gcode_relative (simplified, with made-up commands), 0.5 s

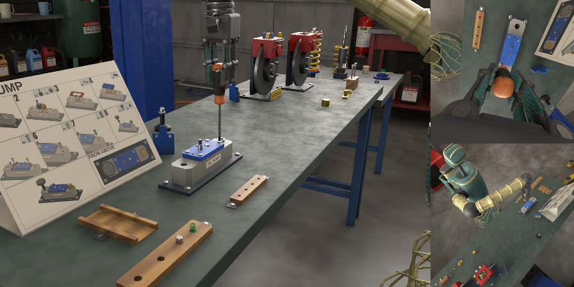R 696 150 244, 0 0 -100, 99 -17 0, 31. Camera 326 1094 453, 35 -87 -36, -93 -38 0

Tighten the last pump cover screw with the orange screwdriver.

G91 G1 X2.2 Y-1.5 Z-0.2 A0.5 B0.5 C-56.5 S22.9
